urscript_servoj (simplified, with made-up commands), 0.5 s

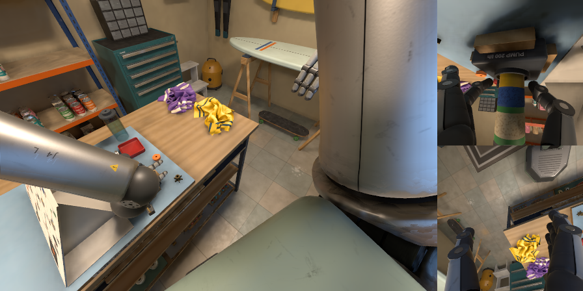R joints 150 -10 99 108 70 56 76, 347 -503 362, 0 0 -100, 0 100 0, 126, tips 0 -75 145, 23 74 147, 0 74 147, -23 74 147. L joints 121 -4 -131 130 -70 -35 136, 507 68 80, 72 6 -69, -7 100 1, 63, tips 0 42 145, 23 -91 139, 0 -38 147, -23 -93 137. Torso joints 724. Base. Camera 123 -41 579, 57 -33 -75, -50 -87 0
right: servoj([2.6149, -0.1720, 1.7196, 1.8827, 1.2158, 0.9838, 1.3233])
right: rq_move(0)
right: set_thumb([0.000, -0.075, 0.145])
right: set_index([0.023, 0.074, 0.147])
right: set_middle([0.000, 0.074, 0.147])
right: set_ring([-0.023, 0.074, 0.147])
left: servoj([2.1093, -0.0710, -2.2911, 2.2613, -1.2215, -0.6024, 2.3759])
left: rq_move(128)
left: set_thumb([0.000, 0.042, 0.145])
left: set_index([0.023, -0.091, 0.139])
left: set_middle([0.000, -0.038, 0.147])
left: set_ring([-0.023, -0.093, 0.137])
set_torso([0.724])
set_base([0.000, 0.000, 0.0000])

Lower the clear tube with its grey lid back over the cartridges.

right: servoj([2.6186, -0.1733, 1.7208, 1.8804, 1.2177, 0.9879, 1.3279])
left: servoj([2.2383, 0.0386, -2.2180, 2.2724, -1.1851, -0.4807, 2.2364])
left: rq_move(47)
left: set_thumb([0.000, 0.064, 0.145])
left: set_index([0.023, -0.102, 0.130])
left: set_middle([0.000, -0.059, 0.147])
left: set_ring([-0.023, -0.100, 0.131])
set_torso([0.723])
set_base([0.000, 0.000, -0.0003])
